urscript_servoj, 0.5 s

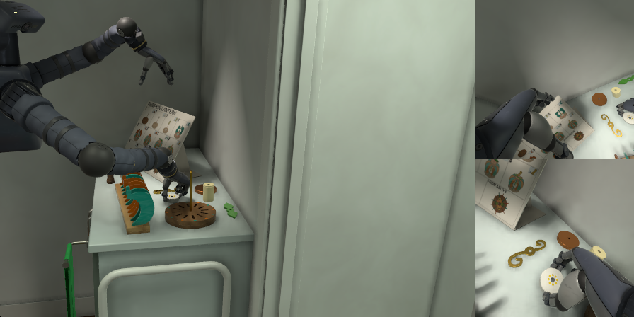R joints 53 57 -72 98 69 -39 25, 548 -214 965, -9 26 -96, 94 34 0, 45, tips 15 15 124, 24 75 125, 7 75 124, -10 40 62, -21 40 56. L joints 110 11 -75 86 -108 100 -109, 548 -27 1360, 0 0 -100, -100 0 0, 96, tips 15 12 123, 21 -106 124, 4 -106 125, -13 -107 122, -28 -104 102. Torso joints 828. Base. Camera -3 -1717 1592, 46 84 -28, 88 -46 5
servoj([0.9189, 1.0007, -1.2597, 1.7102, 1.2024, -0.6781, 0.4346]) # right
rq_move(134) # right
set_thumb([0.015, 0.015, 0.124]) # right
set_index([0.024, 0.075, 0.125]) # right
set_middle([0.007, 0.075, 0.124]) # right
set_ring([-0.010, 0.040, 0.062]) # right
set_little([-0.021, 0.040, 0.056]) # right
servoj([1.9150, 0.1965, -1.3019, 1.4956, -1.8860, 1.7475, -1.9103]) # left
rq_move(0) # left
set_thumb([0.015, 0.012, 0.123]) # left
set_index([0.021, -0.106, 0.124]) # left
set_middle([0.004, -0.106, 0.125]) # left
set_ring([-0.013, -0.107, 0.122]) # left
set_little([-0.028, -0.104, 0.102]) # left
set_torso([0.828])
set_base([0.000, 0.000, 0.0000])

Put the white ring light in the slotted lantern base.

servoj([0.9610, 1.0291, -1.2330, 1.7604, 1.2327, -0.7444, 0.4480]) # right
rq_move(174) # right
set_thumb([0.016, 0.029, 0.122]) # right
set_index([0.023, 0.066, 0.124]) # right
set_middle([0.006, 0.069, 0.124]) # right
set_ring([-0.010, 0.040, 0.058]) # right
set_little([-0.021, 0.041, 0.052]) # right
servoj([1.9154, 0.1977, -1.3013, 1.4982, -1.8856, 1.7483, -1.9091]) # left
set_base([0.000, 0.000, -0.0003])
